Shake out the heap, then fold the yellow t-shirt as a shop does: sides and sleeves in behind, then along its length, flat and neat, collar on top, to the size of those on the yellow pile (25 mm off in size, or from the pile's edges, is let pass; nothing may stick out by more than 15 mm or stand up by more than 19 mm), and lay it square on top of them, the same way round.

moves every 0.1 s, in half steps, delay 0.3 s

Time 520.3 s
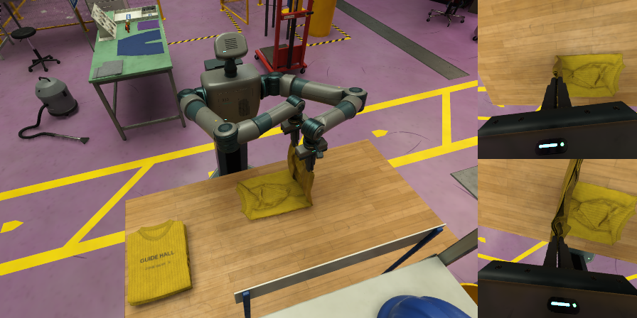C549 R562742481513599505407514466004e480680436 L573739438513599504407514467004e622682496

R516498508 L519496507 B500492500
R516498508500500500500 L516498508 B500493500
R514496507 L514496507 B500494500
R515498506 L512498506 B499494500
R511498506 L512498506 B499494500
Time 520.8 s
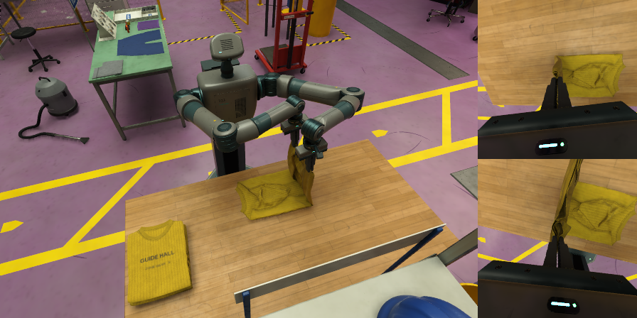C549 R562742481513599505407514467004e479680437 L573739438513599504407514467004e620683497

R509498505 L511498506 B500495500
R507496504 L509496505 B500496500
R507498504 L507498504 B500497500
R507498504 L507498504 B500497500
hold
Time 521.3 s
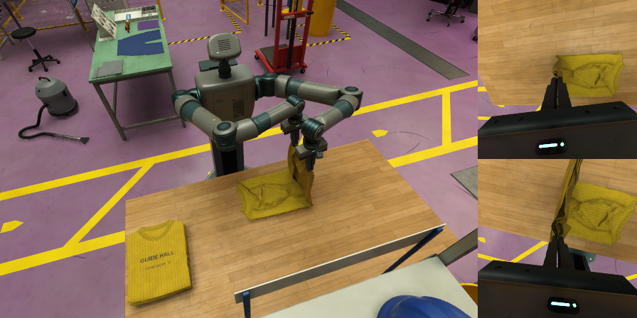C549 R562742481513599505407514467004e478680438 L573739438513599504407514467004e619683499

R501498503 B500498500
L499496502
R499498502
hold
hold
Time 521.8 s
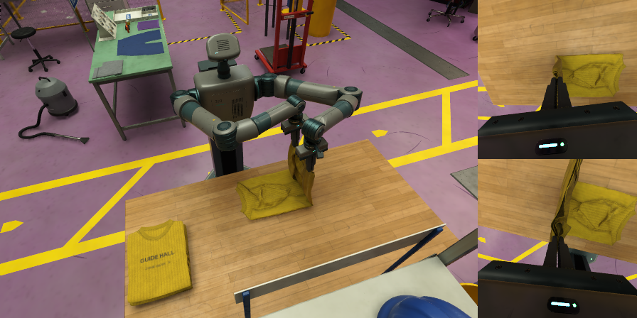C549 R562742481513599505407514467004e478680438 L573739438513599504407514467004e618683499

hold
hold
hold
hold
hold
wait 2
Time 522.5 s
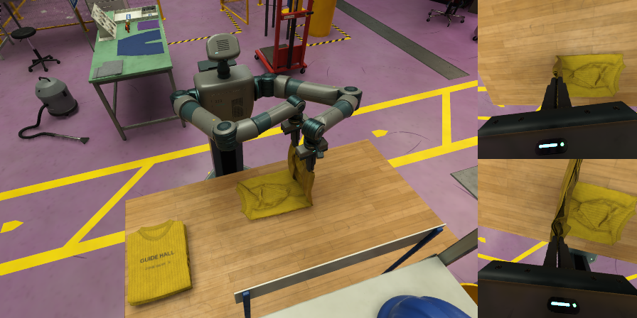C549 R562742481513599505407514466004e478680438 L573739438513599504407514467004e618683499

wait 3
R482502500502500496500 L482502500502500496500e490490488
R466504496501500494500 L464506495503500495500e475470474
R442510490503500490500 L440512489503500490500e454450454
R422514484505500487500 L421514484505498487500e438450436
R410520482507500486500 L408520482506498485500e424466420
R408526482508500484500 L405526482507500483500e420484416
R410534482507500486500 L408536482506500485500
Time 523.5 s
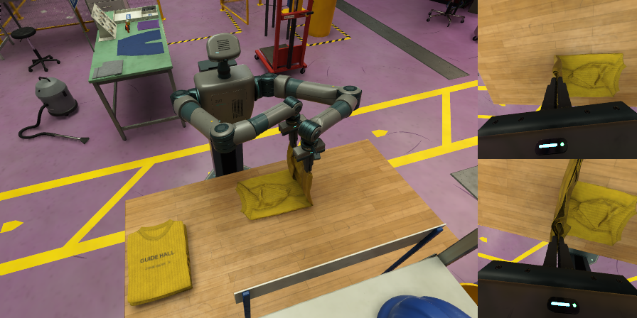C549 R560742481515599505407516467004e474681435 L571740438515599505407515467004e615680496

R414542483505500487500 L411544481506500485500
R416546483505500487500 L413548482505500487500e409494423
R416548483505500487500 L413550482503500486500e405488428
R417554482506500485500 L415554481503500486500
R421556484506498485500 L417558482503500486500
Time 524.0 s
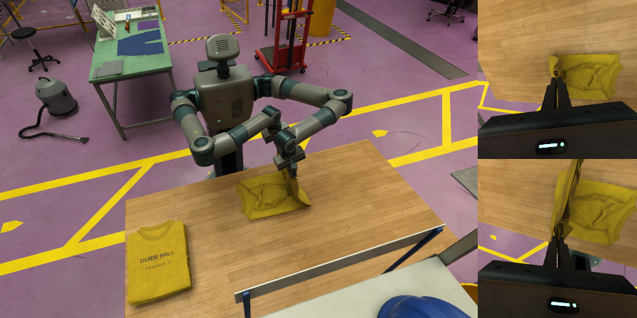C549 R544747477525596509409526468004e455688424 L554745434525596509409526468004e600676481

R423562483506500485500 L422564482506500485500
R427564485506500485500 L425566484506500485500
R429566485506500485500 L427568485506500485500
R430566486506500485500 L429568485504500484500
R435570486506500485500e377580506 L433574486504502484500
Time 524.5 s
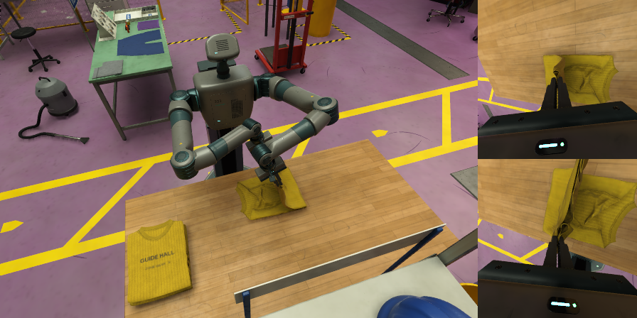C549 R527759472535593512413537469004e433700417 L536757429535593513413537469004e582676467

R440574489506500485500e381578512 L437578487504502484500
R443578488506500485500e379580520 L441580487504502484500
R447576488506500485500e384578528 L445580489504500484500
R455566492505500487500e398564528 L454568489503500486500
R465554493504500488500e419548526 L463554492504500488500
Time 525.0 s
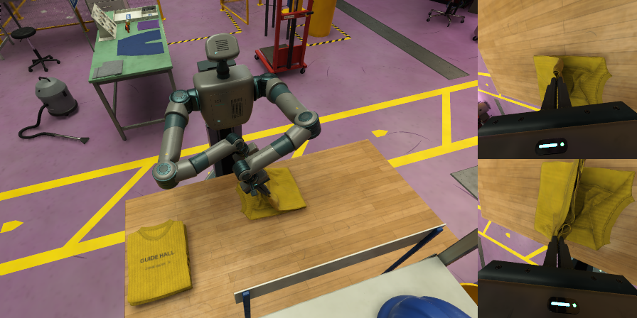C549 R514772469545588516417547470004e411715417 L523771426545588516417547470004e562686457

R477534497 L477534497
hold
hold
hold
hold
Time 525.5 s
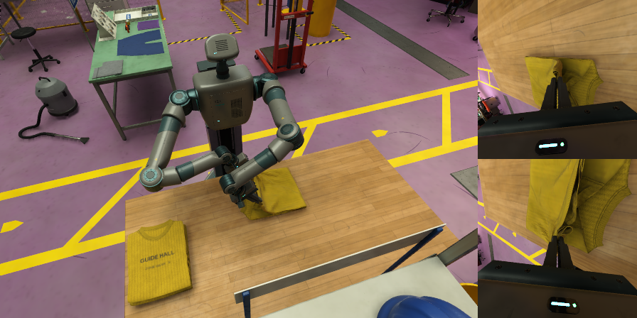C549 R505784467552583519421555472004e393727421 L514783423552583519422555472004e546696452

hold
hold
hold
hold
R499506502499500497500 L497506501501500498500
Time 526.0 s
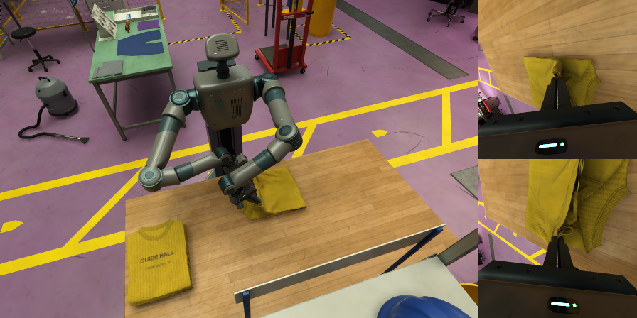C549 R505786467552583519422556472004e391728422 L513785423553583519422556472004e545697452

R496516500500500496500 L494514499500500496500
R488528498502500492500 L488528498501500494500
R484538496503500490500 L482538495502500492500
R480544494503500490500 L480546494503500490500
R480548494503500490500 L479550493503500490500
R480548494503500490500 L480550494501500489500
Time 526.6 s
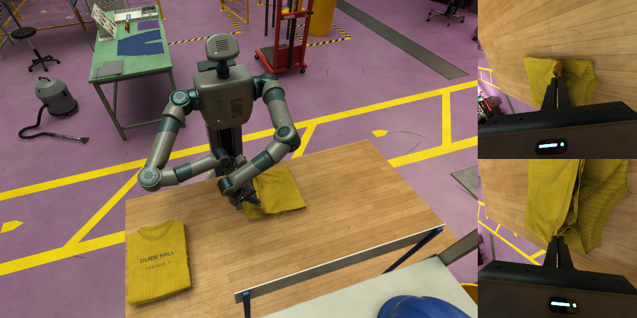C549 R504788466554582519423557472004e389730423 L513787423554582519423557472004e543699451

R481548497503500490500e452526527 L479550496503502490500
R481548497503500490500e455522526 L481550497503502490500
R481548497503500490500e459520526 L481550497503502490500
R483544498e466518523 L483544498
R488534498503500495500e476514517 L487534500501500494500
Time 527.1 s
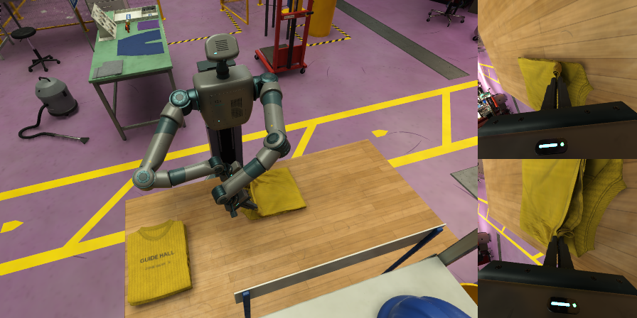C549 R500797465559578521427563474004e379737428 L508796421559578521427563474004e532708451

R493522501e486508511 L493520501
R496510503501500498500e491502504
hold
R501500503 L501500503
hold
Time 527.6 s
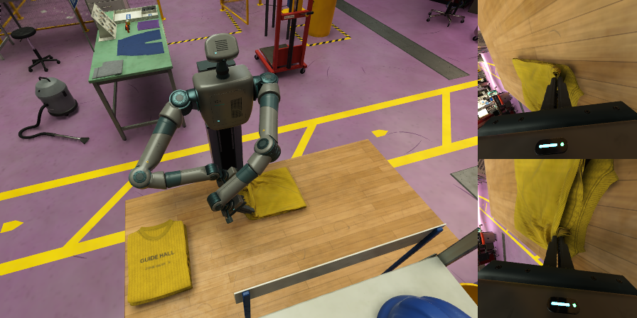C549 R497805464563574523430567475004e373740432 L505805420563574523430567475004e523716452

hold
R501496503500500500510 L501496503499500502510
R501492503500500500518 L501494503499500502518
R499490502 L499490502
R496490500 L496490500
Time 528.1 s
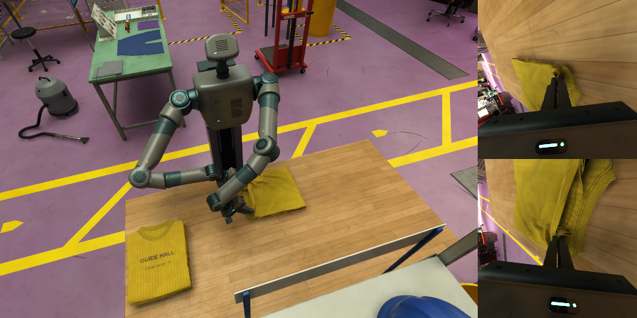C549 R496806464563574523430567475009e373740433 L505805420563574523430567475004e522716452

R484490496 L486488497
R474488493499500502500 L473486495
R462480491497500505500 L462480491497500505500
R457472491495500513508 L457472491496500512508
R462458491492500525500e508444475 L462460491492500525500
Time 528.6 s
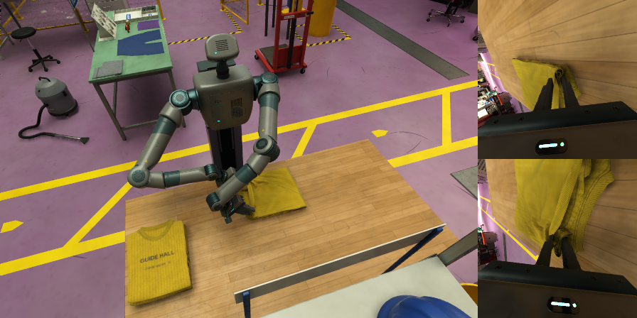C549 R496804464563574523430567475022e372739433 L504804420563575522430567475022e522715452

R471448494488500536512e544434455 L472448492488500536512
R485446508485500542500e581434443 L492446494485500542500
R495452522483500545510 L511450497484498544510
R500462534483500545500 L523462499484498544500
R503472538484500544504 L525472500486500544504
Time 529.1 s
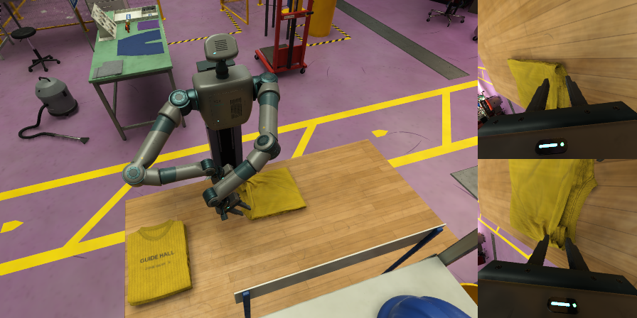C549 R488797461553583519422556472042e370731431 L496798418553583519422556472043e523710451

R502484535485500537500 L525482500487500538500
R504492527488500532500 L520490501490500533500
R501496519
R501496512496500512500
R500498504
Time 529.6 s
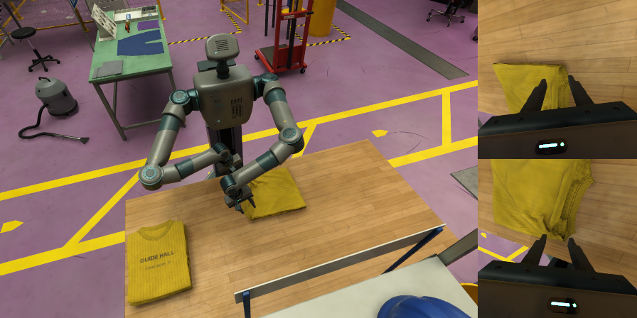C549 R488792467530595511411532468056e394722420 L500792417530595510411532468057e549701452

hold
hold
hold
R501506503499500502496 L503508499499500502496
R498516504 L503516499
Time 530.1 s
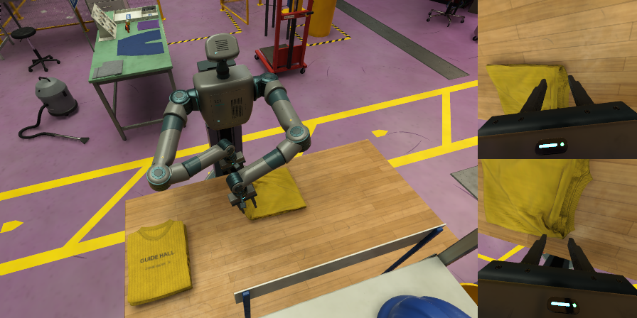C549 R488791469521597508408522467056e403721418 L501791417521597508408523467057e557701454

R495530504e502516505 L505532496498500504496
R493542505498500504500 L504542493498500504497
R493550505 L503550490498500504500
R493554505498500504500 L503552490498500504500
R495554504498500504500 L503554495498500504500
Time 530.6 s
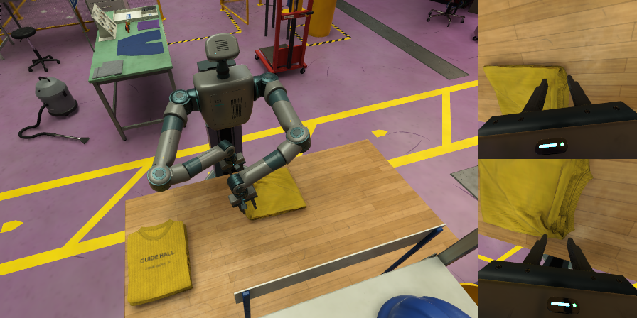C549 R488794469520598507408522467052e404722418 L502794416520598507408522467049e557703454

R495554504 L502552496
R498546504 L502546501
R501538503e497520505 L502536501
L502522501
R501510503
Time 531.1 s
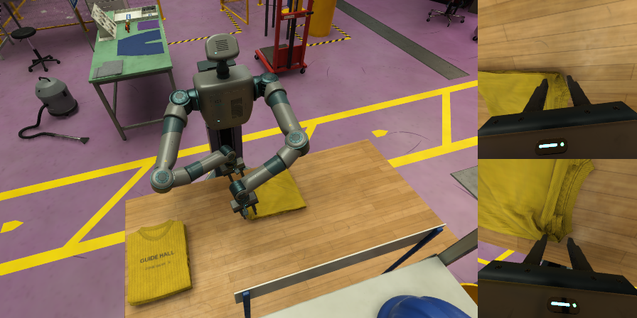C549 R486805469518598506408519467052e404729420 L502805414518598507408519467050e557710454

hold
hold
hold
hold
hold
R500500500
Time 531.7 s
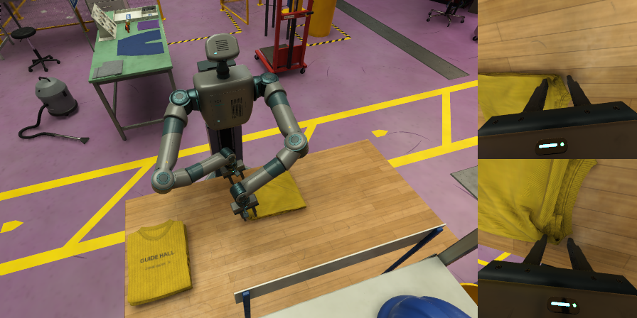C549 R486809469518598506408519467052e404731421 L502809414518598507408519467050e556713455

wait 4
R501500503 L499498502
R501502503 L499500502
R501504503 L499504502
R501506503
R501506503 L501506503
R501506503 L501506503
R501506503 L499506502
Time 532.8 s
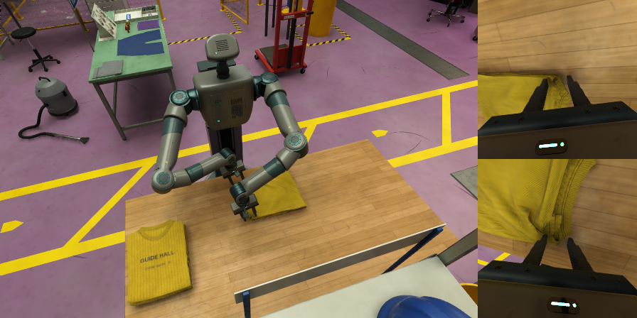C549 R486809469518598506408519467052e403732421 L502809414518598507408519467050e556713455

R501508503 L499506502
R501508503 L499506502
R501508503 L499506502
R501498503 L501498503
hold
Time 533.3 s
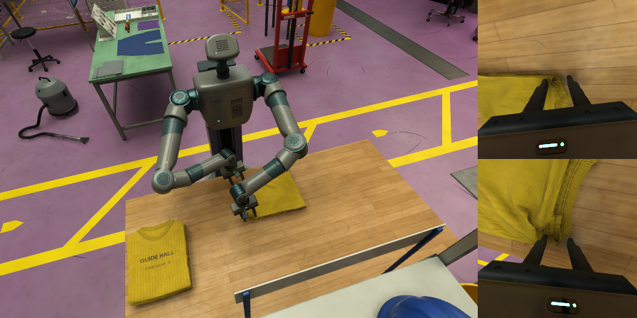C549 R486811469518598506408519467052e403733421 L502811414518598507408519467050e555714455

hold
hold
hold
hold
hold
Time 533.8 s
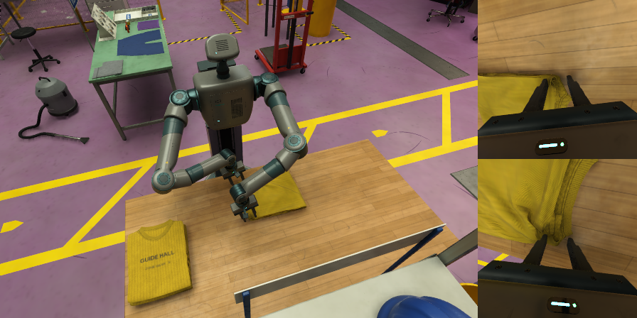C549 R486811469518598506408519467052e403733421 L502811414518598507408519467050e555714455

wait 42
R502502501499498502497 L503500504498500504496
R504504502500498504500 L503502504497500505500
R505504503500500504496 L505502503497500505496
R507502504499500502500 L505502503499500502500
R505502503500500500496 L507500504501500498496
R505500503500500496500 L506500505502500496500
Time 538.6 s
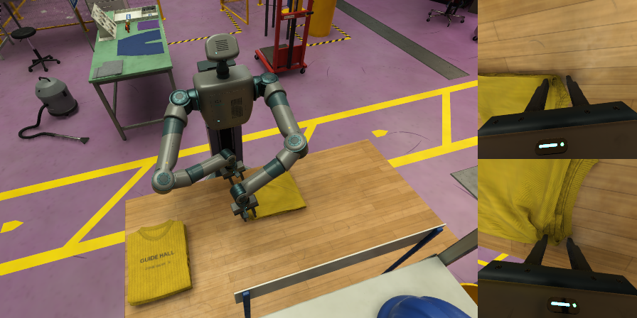C549 R486811469518598506408519466049e404733421 L502811414517598506408518467046e556714455

R505502503502500496496 L506500505502500496496
R506500505503500495500 L506500505503500495500
R506500505503500495496 L507500504501500494496
R507500504501500494500 L507500504501500494500
R505502503500500496497
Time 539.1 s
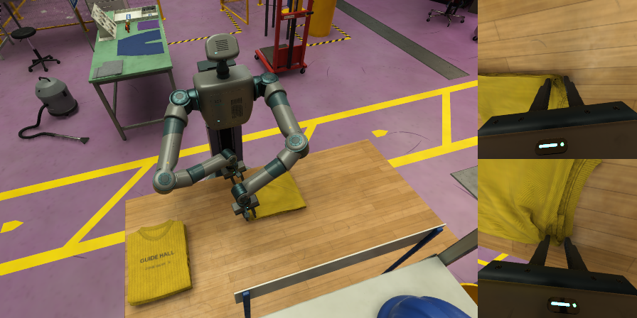C549 R487811470518598507408519466038e404733421 L503811415517598506408518467034e557714455

hold
R501500503 L504500502501500498500
R501500503
hold
hold
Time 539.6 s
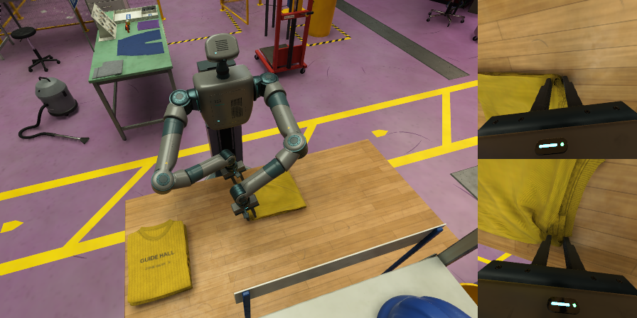C549 R488811470522597508409523466032e402734422 L504811415521598507408522467030e555714455

hold
R504502505499502502497 L504500505500500500497
R508500506501502503497 L506500505
R508500506501502503497 L509500505500500500497
R508500506 L509500505
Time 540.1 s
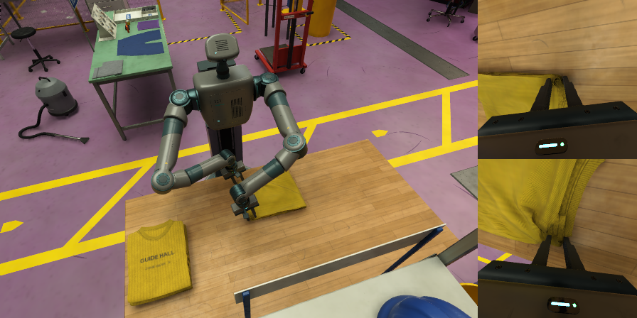C549 R488811470522597508409523467031e402734422 L504811415521597508408523467030e555714455

R506500505499500502497 L509500505499500502497
R506500505498500504500 L509498505498500504500
R508500506497500505497 L507498504497500505497
R509500505 L507498504496500507500
R509500505498500504497 L507500504497500505497
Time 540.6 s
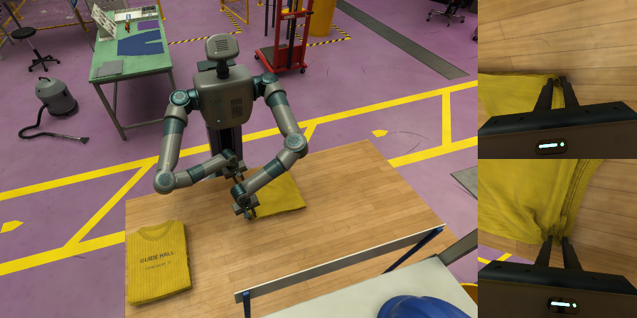C549 R490811471521598508408522467025e404735422 L505811416521597508408523467022e556714455

L507500504
R504500502499500502497 L505500503499500502497
R504500502
R504500502500500500497 L504500502500500500497
hold
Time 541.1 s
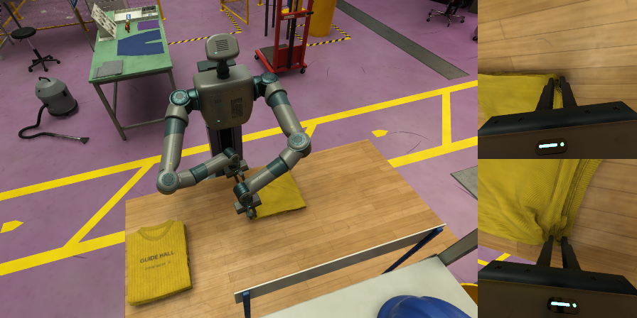C549 R491811471518598506408519467019e408735421 L506811416518598506408519467015e560714456

R503502504500502500497 L502500501500500500497
R501502503
R501502503500500500497 L501500503500500500497
hold
R502500501500500500497
